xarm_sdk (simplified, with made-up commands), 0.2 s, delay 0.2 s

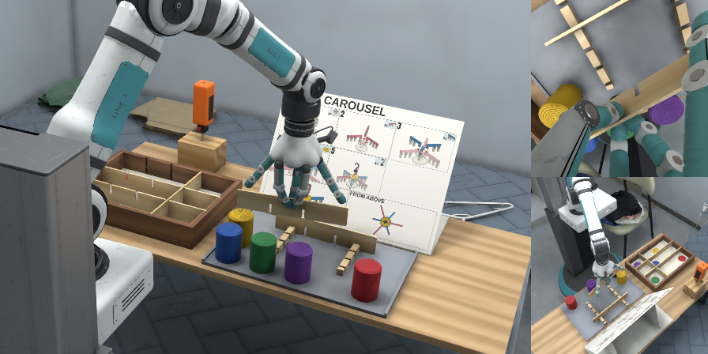R 537 -228 474, -3 0 -100, -99 -13 3, 3, tips 0 -8 147, 98 -32 141, 6 8 148, -6 8 148, -99 -32 140. Camera -841 -644 1257, 84 29 -46, 35 -93 6
arm.set_servo_cartesian([537.0, -228.3, 474.5, 178.2, 0.4, -82.4])
arm.set_gripper_position(14)
arm.move_thumb(0.0, -7.7, 146.7)
arm.move_index(98.0, -32.2, 141.3)
arm.move_middle(6.4, 8.2, 147.9)
arm.move_ring(-6.2, 7.7, 148.1)
arm.move_little(-99.3, -32.2, 140.4)

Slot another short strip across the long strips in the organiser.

arm.set_servo_cartesian([554.9, -138.5, 477.1, 191.3, 1.5, -63.2])
arm.set_gripper_position(0)
arm.move_thumb(0.0, -0.7, 142.7)
arm.move_index(99.4, -32.7, 140.6)
arm.move_middle(1.4, 1.7, 143.2)
arm.move_ring(-0.7, 0.5, 143.1)
arm.move_little(-99.6, -32.4, 140.6)
